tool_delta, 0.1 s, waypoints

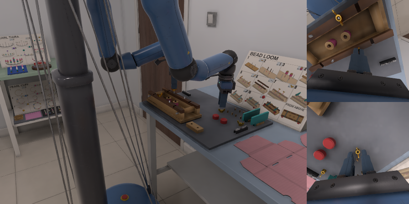R 324 457 1043, -3 100 3, 7 -2 100, 22. L 100 401 1155, 0 100 0, 13 0 99, 2. Base. Camera 515, -1 39 92, 100 2 0

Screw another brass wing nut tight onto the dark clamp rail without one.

R500499507503497500500 L500500500500500446498 B499500500
